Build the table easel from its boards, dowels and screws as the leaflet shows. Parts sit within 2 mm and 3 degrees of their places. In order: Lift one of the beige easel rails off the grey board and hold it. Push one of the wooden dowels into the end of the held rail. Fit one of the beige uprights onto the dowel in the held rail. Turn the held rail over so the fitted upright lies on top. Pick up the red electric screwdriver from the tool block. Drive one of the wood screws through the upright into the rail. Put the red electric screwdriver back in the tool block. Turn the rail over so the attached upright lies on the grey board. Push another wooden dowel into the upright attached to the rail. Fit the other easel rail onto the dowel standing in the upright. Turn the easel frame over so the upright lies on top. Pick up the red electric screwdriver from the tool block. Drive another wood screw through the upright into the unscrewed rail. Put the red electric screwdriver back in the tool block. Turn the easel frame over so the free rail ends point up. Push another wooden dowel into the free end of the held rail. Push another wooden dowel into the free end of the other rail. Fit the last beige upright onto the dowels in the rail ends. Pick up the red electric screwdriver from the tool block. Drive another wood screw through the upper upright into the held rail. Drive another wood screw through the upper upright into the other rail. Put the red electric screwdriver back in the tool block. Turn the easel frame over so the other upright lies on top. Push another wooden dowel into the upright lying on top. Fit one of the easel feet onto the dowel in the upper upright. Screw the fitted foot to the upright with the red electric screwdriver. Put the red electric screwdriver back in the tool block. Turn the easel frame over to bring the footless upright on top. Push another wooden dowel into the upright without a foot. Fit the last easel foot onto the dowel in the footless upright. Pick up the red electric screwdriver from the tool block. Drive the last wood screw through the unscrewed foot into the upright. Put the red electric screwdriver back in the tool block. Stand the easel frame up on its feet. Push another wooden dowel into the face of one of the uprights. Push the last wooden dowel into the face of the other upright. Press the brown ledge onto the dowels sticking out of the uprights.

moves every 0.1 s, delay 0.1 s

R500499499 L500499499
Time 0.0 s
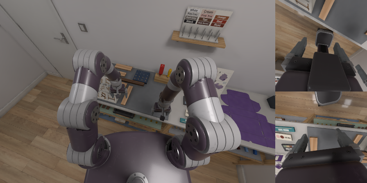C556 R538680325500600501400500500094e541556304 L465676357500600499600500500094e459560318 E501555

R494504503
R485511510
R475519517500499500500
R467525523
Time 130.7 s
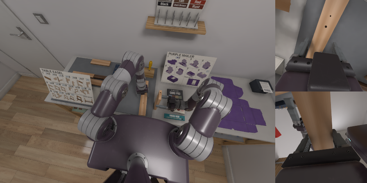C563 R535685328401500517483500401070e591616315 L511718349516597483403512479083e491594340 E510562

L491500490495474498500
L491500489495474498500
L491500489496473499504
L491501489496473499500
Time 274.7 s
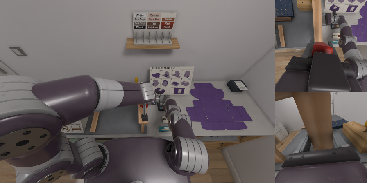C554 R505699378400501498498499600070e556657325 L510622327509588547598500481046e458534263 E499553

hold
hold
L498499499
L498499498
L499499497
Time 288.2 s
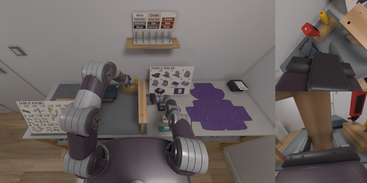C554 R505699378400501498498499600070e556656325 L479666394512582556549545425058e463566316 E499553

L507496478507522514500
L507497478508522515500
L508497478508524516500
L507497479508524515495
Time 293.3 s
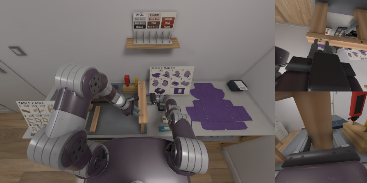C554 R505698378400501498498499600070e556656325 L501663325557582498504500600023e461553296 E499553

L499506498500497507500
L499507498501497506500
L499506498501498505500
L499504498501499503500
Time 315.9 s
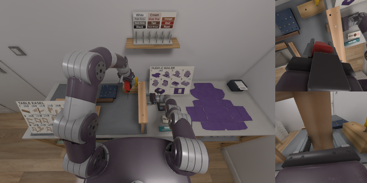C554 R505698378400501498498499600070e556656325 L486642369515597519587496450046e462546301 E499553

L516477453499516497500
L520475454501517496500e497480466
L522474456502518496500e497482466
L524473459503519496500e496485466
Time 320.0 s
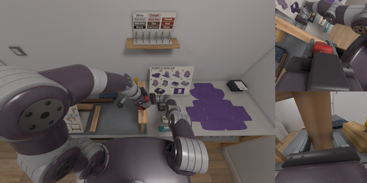C554 R505699378400501498498499600070e556657325 L512628325546587515533499406046e458534269 E499553

hold
L499500498
L500501498
L499498498
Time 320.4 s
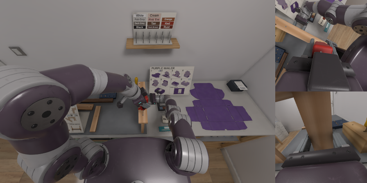C554 R505699378400501498498499600070e556657325 L512628326546587515533499406046e458534269 E499553

hold
hold
hold
hold
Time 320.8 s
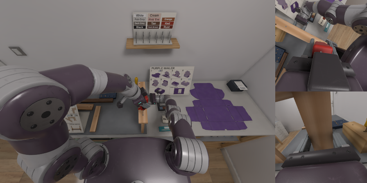C554 R505699378400501498498499600070e555657325 L512628325546587515533499406046e458534269 E499553

hold
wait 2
L500499499
L499500500
L498501499
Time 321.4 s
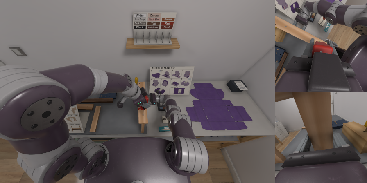C554 R505699378400501498497499600070e556657325 L512628326546588515533499406046e458534269 E499553

L497501497
L498500496
L500500496
L502500496
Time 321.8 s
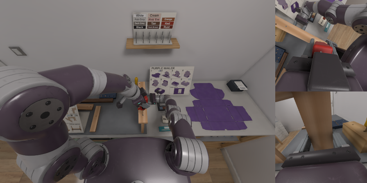C554 R505699378400501498498499600070e556657325 L511628325546587516534499406046e458534269 E499553

L502500497
L502500499
L501500500
R499498499 L500500500
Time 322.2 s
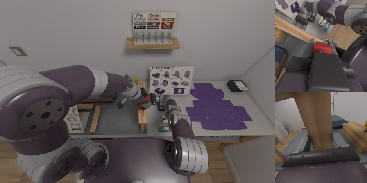C554 R505699378400500497497499600070e555657325 L512628325546588515534499406046e458534269 E499553

L499500501
L498499500
L498499499
L498499498
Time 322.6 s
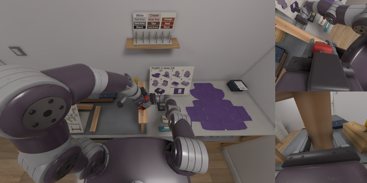C554 R505699378400501497497499600070e555657325 L512628326546588515533499406046e458534269 E499553

L498499497
L500499497
hold
L500500499
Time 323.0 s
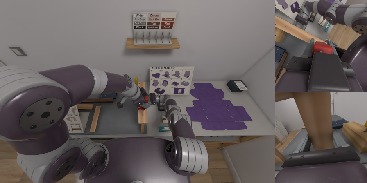C554 R505699378400501497497499600070e556657325 L512628325546587516533499406046e458534269 E499553

hold
hold
hold
hold
hold
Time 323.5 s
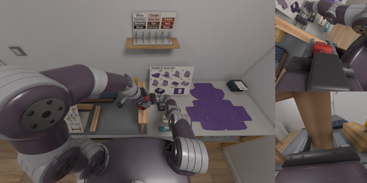C554 R505699378400501497497499600070e555657325 L512628326546587515533499406046e458534269 E499553

L499500500
L498499500
L497500498
L498500496
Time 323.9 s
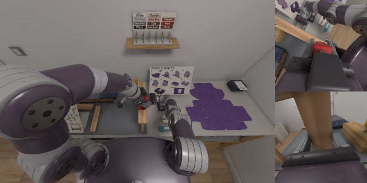C554 R505699378400501498498499600070e555657325 L511628326546587515533499406046e458534269 E499553

L499499495
L501500496
L502500497
L503500498
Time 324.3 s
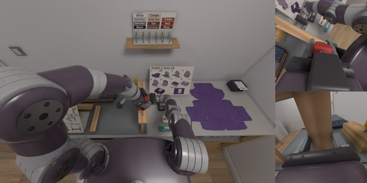C554 R505699378400501497497499600070e556657325 L512628325546587516534500406046e457534268 E499553

L503500500
L501500501
L499500502
L498499501
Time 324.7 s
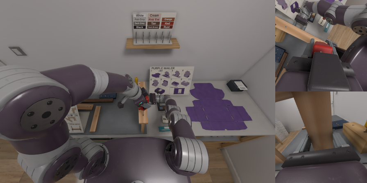C554 R505699378400500497497499600070e555657325 L512628326546588515534499406046e458534269 E499553

L497499500
L497499499
L497499497
L499499497
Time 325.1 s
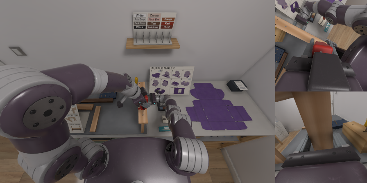C554 R505699378400501498498499600070e555657325 L511628326546587515533498406046e458534269 E499553

L501500497
hold
hold
hold
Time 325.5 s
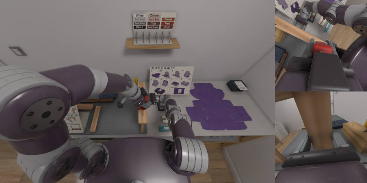C554 R505699378400501498498499600070e555657325 L512628325546587516533499406046e458534269 E499553

hold
hold
hold
hold
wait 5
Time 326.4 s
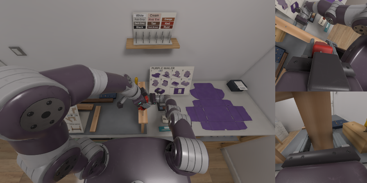C554 R505699378400501498498499600070e555657325 L512628325546587516533499406046e458534269 E499553

hold
L499502498
L499504498
L499506498
hold
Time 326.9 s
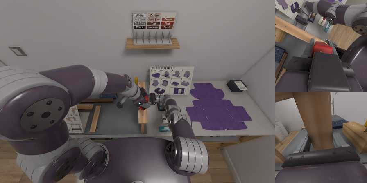C554 R505699378400501497497499600070e555657325 L512628326546587516534499406046e458534269 E499553

L498507498
hold
hold
L499506497
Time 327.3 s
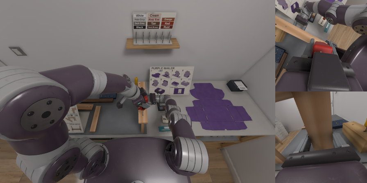C554 R505699378400501498498499600070e555657325 L511629326547587516534499406046e458534269 E499553

hold
hold
L499506498
L499506498
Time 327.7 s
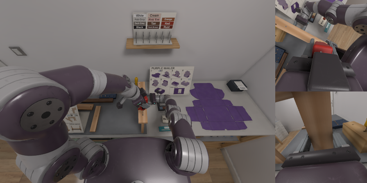C554 R505699378400501498498499600070e555657325 L511629326547587516534499406046e458534269 E499553

L499507498
hold
hold
hold
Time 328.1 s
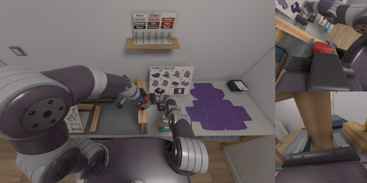C554 R505699378400501498498499600070e555657325 L511629326547587516534499406046e458534269 E499553

L500506497
L500507497
hold
hold
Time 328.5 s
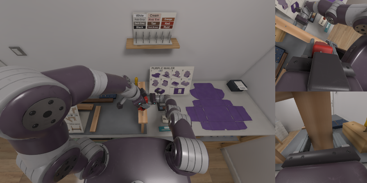C554 R505699378400501498498499600070e555657325 L511630326547587516534499406046e458534270 E499553

hold
L499506498
L499507498
hold
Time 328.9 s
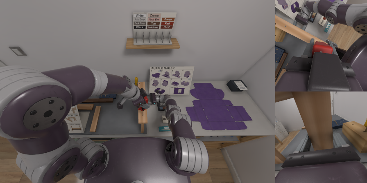C554 R505699378400501498498499600070e555657325 L511630326547587516534499406046e458534270 E499553

hold
hold
hold
L500507497
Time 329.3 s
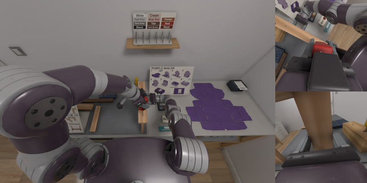C554 R505699378400501498498499600070e556657325 L511630326546587516534499406046e458534270 E499553

hold
hold
hold
hold
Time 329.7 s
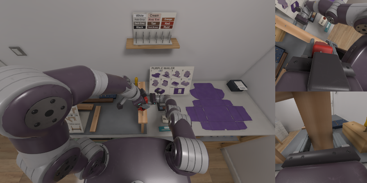C554 R505699378400501498498499600070e556657325 L511630326546587516534499406046e458534270 E499553

hold
hold
L499507497
hold
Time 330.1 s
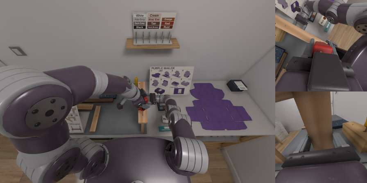C554 R505699378400501498498499600070e555657325 L511631326546587516534499406046e458534270 E499553

hold
L500506498
hold
L500506498
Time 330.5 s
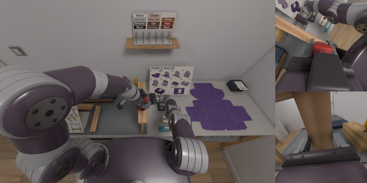C554 R505699378400501498498499600070e556657325 L511631326546587516534499406046e458534270 E499553

L500507497
hold
hold
hold
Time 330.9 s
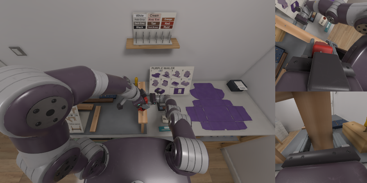C554 R505699378400501498498499600070e556657325 L511631326546587517534500406046e458534270 E499553

hold
hold
hold
hold
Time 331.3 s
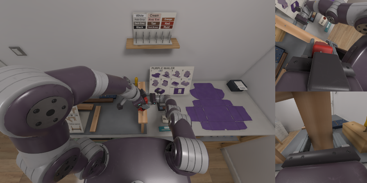C554 R505699378400501498498499600070e556657325 L511631326546587517534500406046e458535270 E499553

L500506498
hold
L500507497
hold
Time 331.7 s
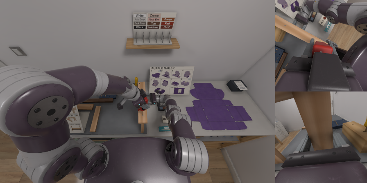C554 R505699378400501498498499600070e555657325 L511631326546587516534499406046e458535270 E499553

hold
L500506498
hold
hold
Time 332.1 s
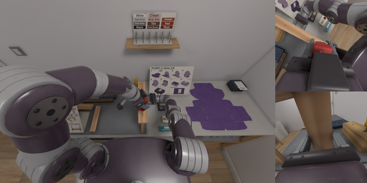C554 R505699378400501498498499600070e556657325 L511631326546587516535499406046e458535271 E499553

hold
hold
L500507497
hold
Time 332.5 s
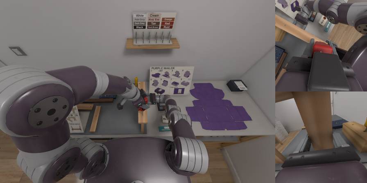C554 R505699378400501498498499600070e556657325 L511631326546587517535499406046e458535271 E499553

hold
hold
L500506498
hold
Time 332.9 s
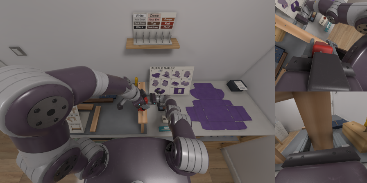C554 R505699378400501498498499600070e556657325 L511631326546587517535500406046e458535271 E499553

hold
L500507497
hold
hold
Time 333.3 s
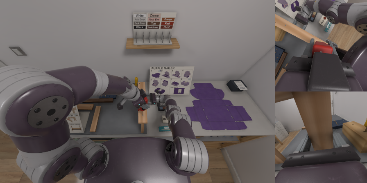C554 R505699378400501498498499600070e556657325 L511631326546587517535499406046e458535270 E499553

L500506498
hold
hold
hold
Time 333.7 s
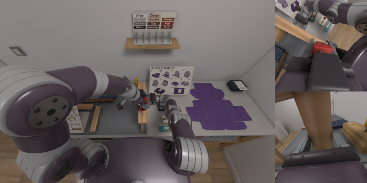C554 R505699378400501498498499600070e556657325 L511631326546587517535499406046e458535271 E499553

hold
hold
hold
hold
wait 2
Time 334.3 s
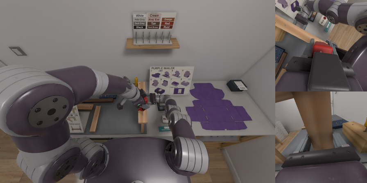C554 R505699378400501498498499600070e556657325 L511631326546587517535499406046e458535271 E499553

hold
hold
hold
hold
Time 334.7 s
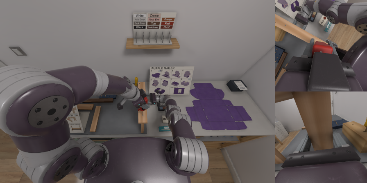C554 R505699378400501498498499600070e555657325 L511631326546587517535499406046e458535271 E499553

L501501498
L501493498
L500479502499500500500
L497469508500498500500
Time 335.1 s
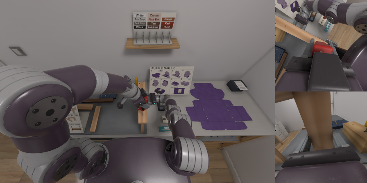C554 R505698378400501497497499600070e555657325 L511627326546588515534499406046e457534269 E499553

L491477524501493500500
L485490541501488500500
L482497549500486500500
L482498552501485500500
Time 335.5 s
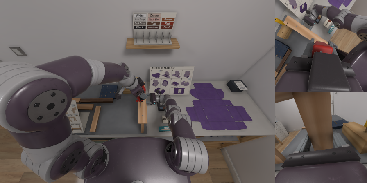C554 R505698378400501498498499600070e555657325 L506622342543588521547498412046e458534274 E499553

L482498551501485500500
L481498549501485500500
L481500549501485500500
L481504549502485500500
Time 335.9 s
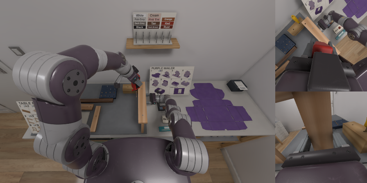C554 R505699378400501498498499600070e556657325 L498623364537588530565498424046e460538287 E499553

L482510548502485500500
L482515546501485501500
L483520544501485501500
L484524542502485500500
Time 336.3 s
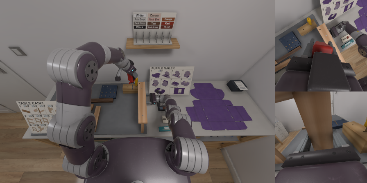C554 R505699378400501498497499600070e556657325 L490630385529588537580499441046e461546302 E499553

L484527540502486500500
L484528540501486500500
L485528540501485500500
L484529539501485500500
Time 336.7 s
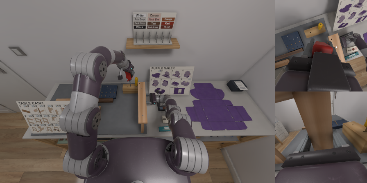C554 R505699378400501497497499600070e556657325 L484644403520589542591499459046e461559317 E499553

L484528539502485500500
L484527539502485500500
L485529537501486500500
L487528532501488500500
